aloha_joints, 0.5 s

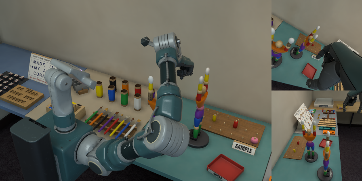R joints 8 132 32 103 122 -81 36, 401 -254 503, 0 0 -100, 100 -8 0, 40, tips 15 9 124, 15 84 125, 6 44 74, -10 40 66, -21 39 59. Torso joints 574. Base. Camera -560 -727 1187, 68 47 -57, 56 -83 -1
[0.142, 2.306, 0.567, 1.794, 2.134, -1.411, 0.627, 0.41, 0.015, 0.009, 0.124, 0.015, 0.084, 0.125, 0.006, 0.044, 0.074, -0.010, 0.040, 0.066, -0.021, 0.039, 0.059, 0.574, 0.000, 0.000, 0.000]

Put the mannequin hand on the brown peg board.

[0.141, 2.307, 0.567, 1.794, 2.134, -1.411, 0.627, 0.41, 0.015, 0.009, 0.124, 0.015, 0.084, 0.125, 0.006, 0.044, 0.075, -0.010, 0.040, 0.066, -0.021, 0.039, 0.060, 0.574, -0.011, -0.072, 0.225]
